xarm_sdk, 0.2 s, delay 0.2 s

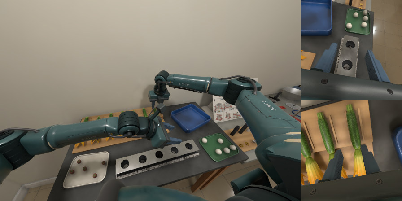R 563 -214 123, 17 4 -98, -6 -100 -5, 36. L 317 -198 176, -4 -82 -57, -100 7 -3, 56. Base. Head -18 37. Camera 112 -27 536, 76 -25 -60, -31 -95 0
right.set_servo_cartesian([562.6, -214.0, 123.0, -176.8, -9.7, -3.9])
right.set_gripper_position(277)
left.set_servo_cartesian([317.2, -197.7, 175.9, -177.4, -54.9, -95.9])
left.set_gripper_position(430)
base.move(0.0, 0.0, 0.0)
head.move(-18.2, 36.9)

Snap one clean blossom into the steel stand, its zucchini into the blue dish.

right.set_servo_cartesian([562.9, -221.9, 120.0, -179.6, -10.1, -4.4])
left.set_servo_cartesian([315.5, -199.0, 175.4, -179.9, -54.8, -93.4])
base.move(-0.1, 0.0, 0.0)
